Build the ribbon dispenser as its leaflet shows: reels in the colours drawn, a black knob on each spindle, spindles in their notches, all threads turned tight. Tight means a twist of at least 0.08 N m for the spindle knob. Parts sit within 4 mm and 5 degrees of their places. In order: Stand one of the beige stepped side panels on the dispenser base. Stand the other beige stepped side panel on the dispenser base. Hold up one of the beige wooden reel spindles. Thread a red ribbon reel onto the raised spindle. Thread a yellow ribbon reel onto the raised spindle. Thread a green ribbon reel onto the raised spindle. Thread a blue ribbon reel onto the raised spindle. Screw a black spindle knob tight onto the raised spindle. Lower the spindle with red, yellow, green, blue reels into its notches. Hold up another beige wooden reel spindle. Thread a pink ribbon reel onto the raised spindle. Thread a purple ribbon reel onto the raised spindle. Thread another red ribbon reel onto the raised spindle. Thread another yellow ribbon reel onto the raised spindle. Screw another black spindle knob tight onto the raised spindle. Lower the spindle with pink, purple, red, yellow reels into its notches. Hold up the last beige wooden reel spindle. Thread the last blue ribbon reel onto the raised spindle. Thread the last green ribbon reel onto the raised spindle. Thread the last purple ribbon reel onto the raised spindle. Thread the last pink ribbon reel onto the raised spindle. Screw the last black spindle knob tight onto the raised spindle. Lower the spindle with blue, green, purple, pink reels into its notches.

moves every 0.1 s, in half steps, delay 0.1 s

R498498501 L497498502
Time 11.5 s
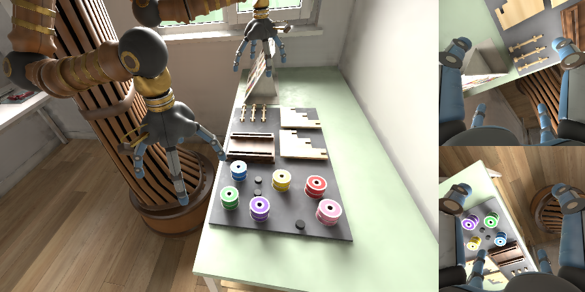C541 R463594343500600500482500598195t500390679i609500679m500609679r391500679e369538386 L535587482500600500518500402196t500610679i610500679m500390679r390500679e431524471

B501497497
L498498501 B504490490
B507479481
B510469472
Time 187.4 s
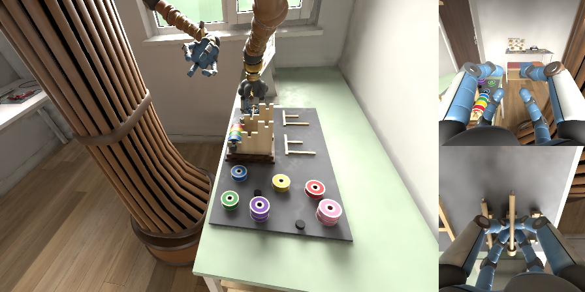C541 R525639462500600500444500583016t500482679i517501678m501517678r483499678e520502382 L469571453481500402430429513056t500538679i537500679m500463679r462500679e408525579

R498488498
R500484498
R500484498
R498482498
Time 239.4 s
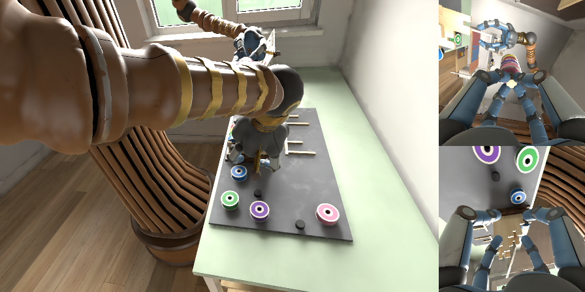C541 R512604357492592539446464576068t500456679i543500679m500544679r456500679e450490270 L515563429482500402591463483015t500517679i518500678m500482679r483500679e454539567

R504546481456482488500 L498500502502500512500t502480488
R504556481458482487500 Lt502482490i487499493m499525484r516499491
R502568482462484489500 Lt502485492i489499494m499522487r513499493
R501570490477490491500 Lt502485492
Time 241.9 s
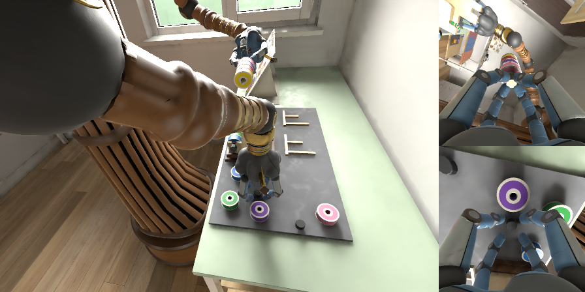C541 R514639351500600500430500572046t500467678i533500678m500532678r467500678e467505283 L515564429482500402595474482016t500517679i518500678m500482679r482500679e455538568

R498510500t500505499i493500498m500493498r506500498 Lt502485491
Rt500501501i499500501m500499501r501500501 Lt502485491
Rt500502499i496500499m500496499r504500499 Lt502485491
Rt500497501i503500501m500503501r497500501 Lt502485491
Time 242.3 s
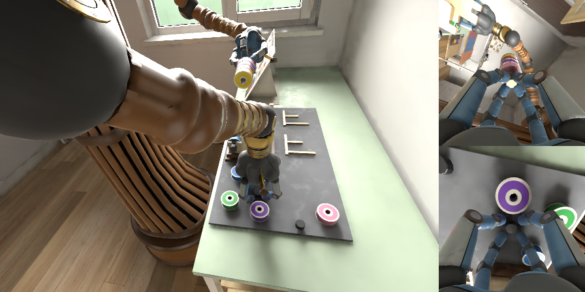C541 R514641351500600500430500572043t500468678i531500678m500530678r469500678e467506284 L515564429482500402595474482016t500517679i518500678m500482679r482500679e455538568

Lt502485491
Rt500503501i497500501m500497501r503500501 Lt502485491
Ri497500501m500497501r504500501 Lt502485491
Rt500505500i496500500m500496500 Lt502485491
Rt500505500i495500500m500495500r506500500 Lt502485491
Rt500505500i495500500m500495500r506500500 Lt502485491
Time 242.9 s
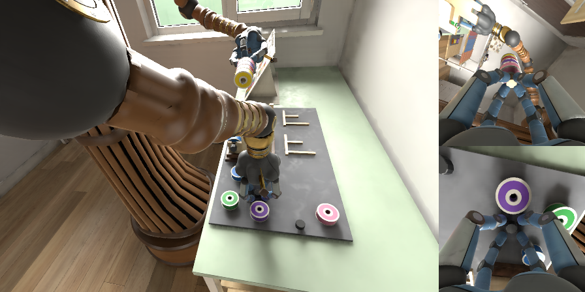C541 R514641351500600500430500572036t500472679i528500679m500528679r472500679e467506284 L515564429482500402595474482016t500517679i518500678m500482679r482500679e455538568

Rt500505500i495500500m500495500r506500500 Lt501485491
Rt500505500i494500500m500494500r506500500 Lt501485491m499523486
Rt500505500i494500500m500494500r506500500 Lt501485491
Rt500505500i494500500m500494500r507500500 Lt501485492
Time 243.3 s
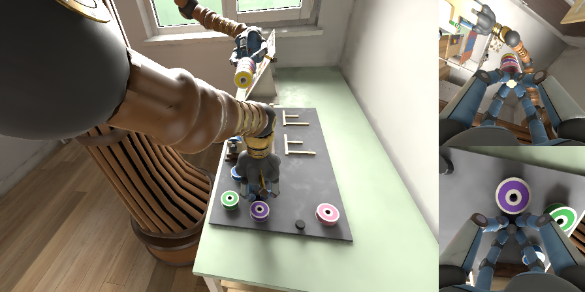C541 R514641351500600500430500572024t500479679i522500679m500522679r478500680e467506284 L515564429482500402595474482016t500517679i518500678m500482679r482500679e455538568

Rt500502499i498500499m500497499r503500498 Lt501485492i489500495r515500492
Rt500506496i491500495m500491495r509500494 Lt501485492
Rt500510494i485500491m500485491r516500490 Lt501484491
Rt500513493i481500489m500481489r519500489 Lt501484491m499522487
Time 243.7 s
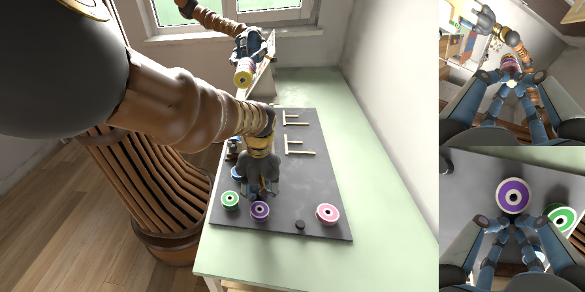C541 R514641351500600500430500572021t500480679i521500679m500520679r480500679e467506284 L515564429482500402595474482016t500517679i518500679m500482679r482500679e455538568

Ri482500490 Lt501484491
Rm500483490r518501490 Lt501484491
Lt501484491
Lt501484491
Lt501484491
Lt501484491
R498484500 Lt501484491
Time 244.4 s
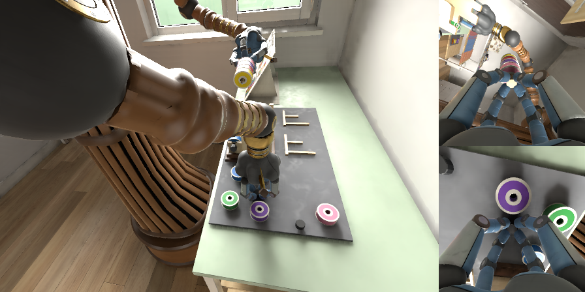C541 R514641351500600500430500572019t500481679i520500679m500520679r481500679e467506284 L515564429482500402595474482016t500517679i518500679m500482679r482500679e455538568

R498458500 Lt501484491
R498434500504500499500 Lt501484491
R497416504510500499500 Lt501484491r515499492
R493410509522500499500 Lt501484491
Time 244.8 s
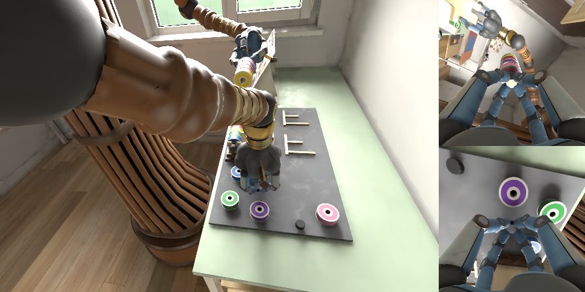C541 R514627351501600503430498572019t500481679i520500679m500520679r481500679e465497279 L515564429482499402595474482016t500517679i518500679m500482679r482500679e455538568

R490416515538502497500 Lt501484491
R486428518548502494500 Lt501484491
R486438520550502494500 Lt501484491i489499494
R488442520550502494500 Lt501484491
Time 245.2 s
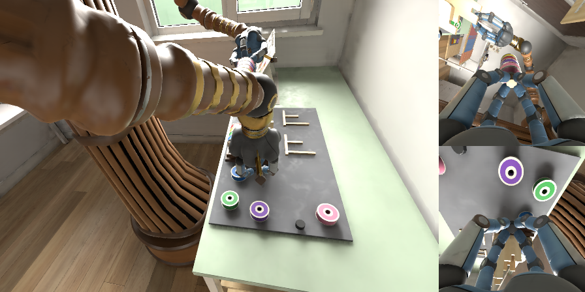C541 R512611356505594533430479569019t500481679i520501679m500520679r481500679e448488269 L515563429482499402595474482016t500517679i518500679m500482679r482500679e455538568

R491446521552502493500 Lt501485491
R491446521552502493500 Lt501485491
R491446521552504493500 Lt501485491
R489446522552504493500 Lt501485491
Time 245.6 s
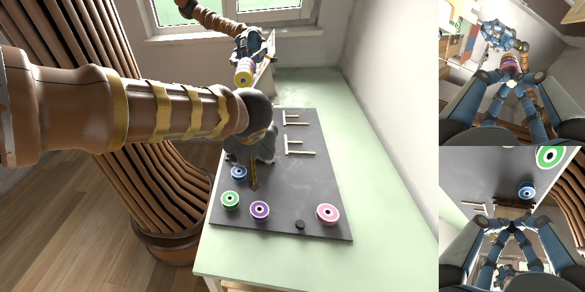C541 R510598362510575565430459559019t500481679i520501679m500520679r481500679e427494266 L515564429482500402595474482016t500517679i518500678m500482679r482500679e455538568

R489446522552502493500 Lt501485491
R489446526552502493500 Lt501485491
R491448525552502493500e430590551 Lt501485491
R491448525551502491500e445584556 Lt501485491r515500491
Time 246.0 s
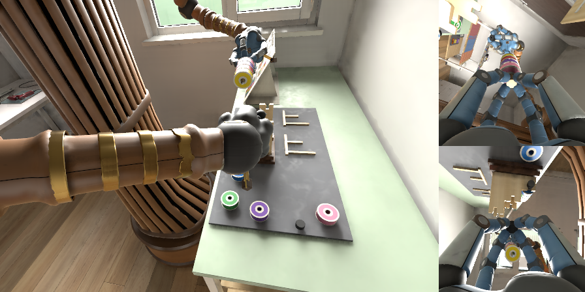C541 R508586367514546588429444541019t500481679i520500679m500520679r481500679e407513275 L515564429482500402595474482016t500517679i518500678m500482679r482500679e455538568

R489448528551502491500e455582558 Lt501485491
R489448528552502493500e464580561 Lt501485491
R490448530552502493500e474576564 Lt501485492
R493452539546502494500e485566558 Lt501485492
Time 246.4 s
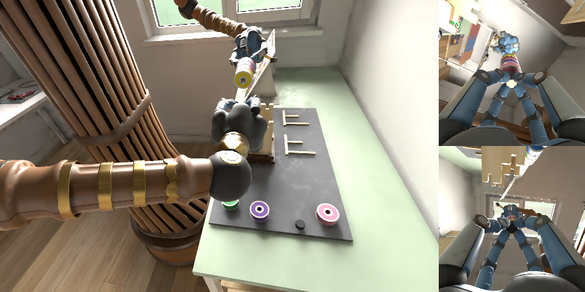C541 R506573373518510598426436520019t500481679i520500679m500520679r481500679e397529287 L515564429482500402595474482016t500517679i518500678m500482679r482500679e455538568

R499462551534500496500e499554551 Lt501485492
R503476552522500497500e507540537 Lt501484491
R506488548 Lt501484491
R504496532 Lt501484491
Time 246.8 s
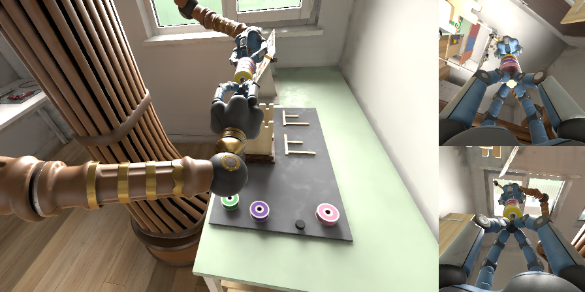C541 R507567383518493598424435509019t500481679i520500679m500520679r481500679e397537295 L515564429482500402595474482016t500517679i518500678m500482679r482500679e455538568

R500498514 Lt501484491
Lt501484491
Lt501484491
Lt501484491
R496498503 Lt501484491
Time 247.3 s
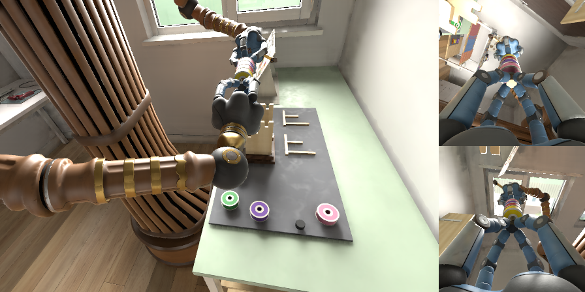C541 R507567385518493598424435509019t500481679i520500679m500520679r481500679e398538296 L515564429482500402595474482016t500517679i518500678m500482679r482500679e455538568

R495498505500502500500i483499490r517500490 Lt501484491
R495498509
R497498510
R499498510
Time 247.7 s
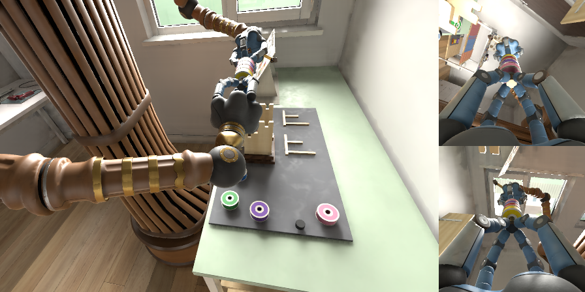C541 R507566387519493598424435510019t500481679i520500678m500520679r481500679e397538296 L515564429482500402595474482016t500517679i518500678m500482679r482500679e455538568

R499500508
R499500506
R499498506
hold
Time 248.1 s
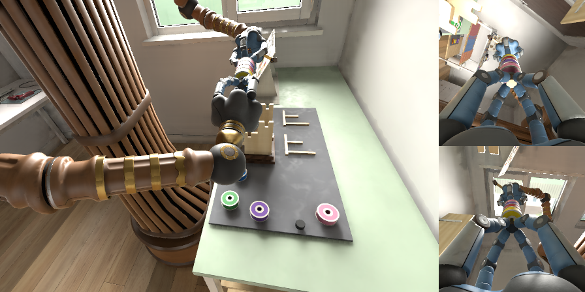C541 R507566388519493598424435510019t500481679i520500678m500520679r481500679e397539297 L515564429482500402595474482016t500517679i518500678m500482679r482500679e455538568

R498498502
hold
hold
R498498502
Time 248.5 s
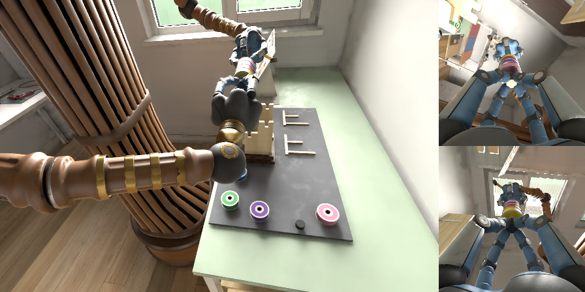C541 R507566388519493598424435510019t500481679i520500678m500520679r481500679e397539297 L515564429482500402595474482016t500517679i518500678m500482679r482500679e455538568

R499498504501500508500 L498498500499500494500
R499496504508498545500e518472467 L498498500493500459500
R498496502515494585500 L498498502484500423500
R498496500517494603500e544440438 L498498500482500408500t501484491i488500494m500524486r517499491
